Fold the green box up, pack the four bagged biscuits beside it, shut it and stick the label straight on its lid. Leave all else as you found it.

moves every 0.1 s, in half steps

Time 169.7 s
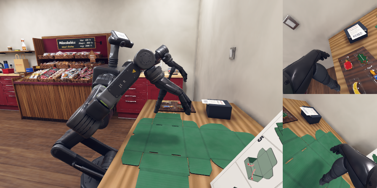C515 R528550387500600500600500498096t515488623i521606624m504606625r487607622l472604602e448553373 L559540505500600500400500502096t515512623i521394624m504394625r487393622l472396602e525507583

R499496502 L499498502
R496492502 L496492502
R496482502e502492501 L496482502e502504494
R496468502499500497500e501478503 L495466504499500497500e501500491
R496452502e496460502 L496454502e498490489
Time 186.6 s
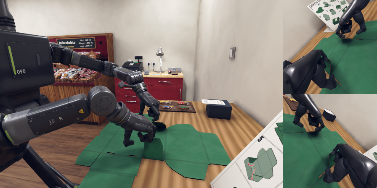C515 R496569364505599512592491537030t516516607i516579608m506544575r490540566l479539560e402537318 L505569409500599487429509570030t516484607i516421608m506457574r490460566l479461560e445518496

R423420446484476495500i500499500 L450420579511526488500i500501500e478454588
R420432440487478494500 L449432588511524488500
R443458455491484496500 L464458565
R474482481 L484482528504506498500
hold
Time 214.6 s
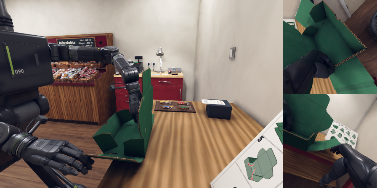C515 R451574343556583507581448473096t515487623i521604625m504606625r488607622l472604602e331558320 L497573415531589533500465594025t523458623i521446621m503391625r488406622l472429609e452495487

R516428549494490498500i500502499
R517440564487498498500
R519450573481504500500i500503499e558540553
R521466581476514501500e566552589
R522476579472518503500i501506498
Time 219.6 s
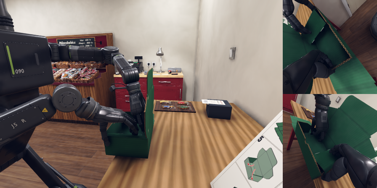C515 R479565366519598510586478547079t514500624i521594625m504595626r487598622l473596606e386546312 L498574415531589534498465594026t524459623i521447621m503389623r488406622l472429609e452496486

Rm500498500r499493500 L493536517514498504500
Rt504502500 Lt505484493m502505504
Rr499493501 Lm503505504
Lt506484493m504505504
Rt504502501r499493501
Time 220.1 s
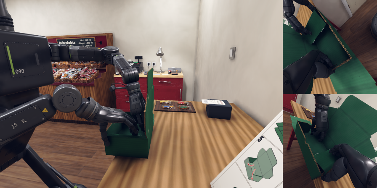C515 R480565366519598510586478547079t514500624i521594625m504594626r487597621l473596606e386546312 L498573414531589533498466594025t524459623i521446621m503390625r488406622l472429609e452496486

R504504501499500504500t501502501i500495500m500495500r500491501l500487503
R509508501497492508500i500489500m500490500r500487500l500481503
R512510501496486509500t501500500i500488500m500488500l500482502
R514512500496484509500i500489500m500488500r500500501l500488500
R514518500495484511500i500488500m500495500r500504500l500495500
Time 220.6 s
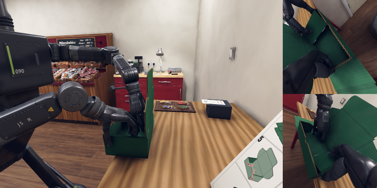C515 R482565366516598509582482555066t515500624i521580626m504582626r487590622l473577609e389543312 L497573415531589533498466594026t525459623i521446621m504390625r488406622l472429609e452496487

R514522500494482513500i500488500m500502500l500494500
R516522498494482513500t500508501i500499500m500499500r500500499l499501500
R512520496494482513500r500499500
R509520497494482513500t500510500i500502499m500494499r500498500l497498501
R509516497495480511500l497498501
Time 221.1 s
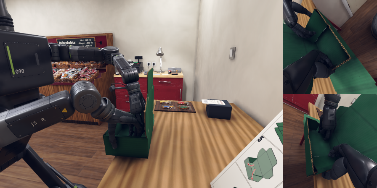C515 R484568366507600506573491568055t515507625i521575625m504579625r488592621l475579609e396540314 L497573415531589533498466594025t525459623i521446621m504390625r488406622l472429609e452496487

R509514497493480510500
R508512498493480510500t500505500i500497500m500496500r500498500
R509514497490478508500t500505500i500496500m500495500l497499500
R512514493486474503500t500505500
R512514493485468497500t500505500i500496500m500495500r500498500
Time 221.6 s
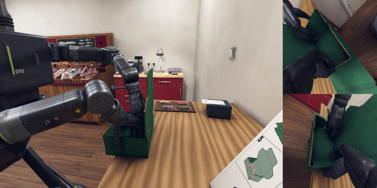C515 R485571365502600499560499580044t515514625i521571625m504574625r488590621l473578609e402536317 L498573414531589533498466594025t525459623i521446621m504390625r488406622l472429609e452496487

R512514493483466493500l499499500
R513512492482464491500l500499500
R512510493486470493500r500499500l500499500
Rr500499500l500499500
Rt500505499i500496500m500494500r500499500l500499500
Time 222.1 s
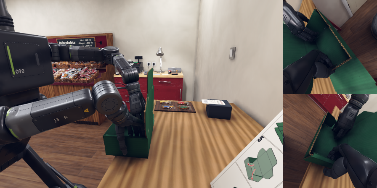C515 R488573363509599489538507592038t515517625i521569625m504572625r488588621l472577609e406533319 L498573414531589533498466594025t525459623i521446621m504390625r488406622l472429609e452496487

Ri500495500r500499500l500499500
R502500501500500500500t500505499m500494499r500499500l500499500 L502500501500500500500
Rt500504500i500495500m500494499r500499500l500499500
Ri500496499r500499500l500499500 Lt502484493m499497498
Rt500503500i500496500m500496500r500499500l500499500 Lt500484493
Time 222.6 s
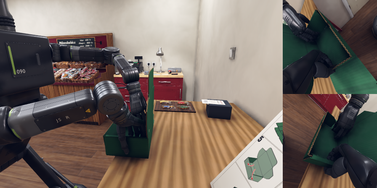C515 R488573364509599489538507592027t515522624i521562625m504566625r488587621l473576609e406533319 L498573414531590531498468595024t526458623i521446621m505391626r488406622l472429609e452496488

Rt500505499i500496499m500495499r500499500l500499500 Lt499484493
R498500499497494498500t500507499i500496500r500499500 L498508506506498502500
R504506493488476492500t500507499i500495499m500494499r500498500l500499500 L496526514512498503500
R507506490482464488500t500504499i500497499 L495540518517498504500
R504500491485472490500t500501499i500497499 L494542520
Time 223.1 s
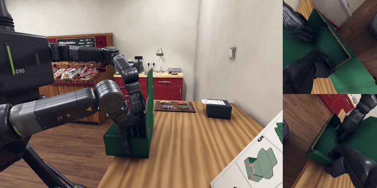C515 R489574363517597484523512597021t516526623i521562625m504563626r488585621l473575609e407532320 L497573415531588535498464593027t524459623i520446621m502387622r488406622l472429609e452496486

R504496491t499500500m500497499 L495542518514498504500t502484493
R504496493t499498501i500496500 Lt504484493
R504498493499502502500m500497499 Lt505484493m502501502
Rt500498501i500507500m500507500r500486500l500498500 Lt505484493
Ri499508499m500509499 Lt506484493
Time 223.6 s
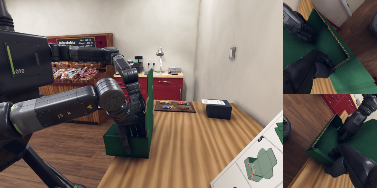C515 R489573362518597483521514597027t515524624i522566626m504567626r488577622l473573609e408531320 L497574415532589534498465594027t524459623i520447621m501387622r488406622l472429609e452496486

Ri499508498m500509499 Lm501500501
Ri499505499
Rm500501500
Rm500498500 L502500501500500500500
Ri500499500m500497500
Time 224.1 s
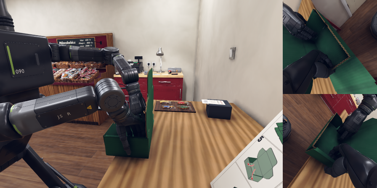C515 R489573362518597483521514597034t515524625i520574625m504573625r488571621l473573609e408531320 L497573414532589532499467594027t526459623i521447621m502387623r488406622l472429609e452496487

Ri500498500m500497500 L503502499t502484493
Ri501497500m500497500 Lt500484493
Lt499484493
Ri500498501m500497500 L497510508506498502500t499484493
Ri500498501 L493524517512496503500
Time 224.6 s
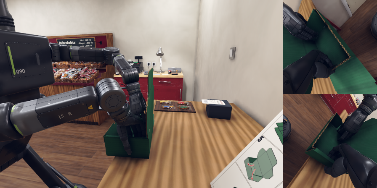C515 R489573362518597482521514597033t515524625i521572625m504571625r488571621l473573609e408531320 L498574414532589533498466594027t525459623i521446621m502386623r488406622l472429609e452496486

R499500502500498500500i500497500 L493532522514496504500m501501501
L493532522514496504500
Lt503484493
hold
Lt505484493
